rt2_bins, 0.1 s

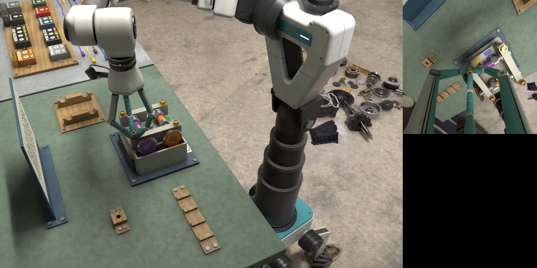R 496 -108 134, 0 0 -100, -97 -25 0, 8, tips 0 -10 198, 9 6 199, -9 5 199. Camera 760 571 777, -42 -60 -68, -82 57 0

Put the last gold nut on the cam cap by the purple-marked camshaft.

0 128 128 128 128 128 85 233 128 128 128 128 128 128 128 128 128
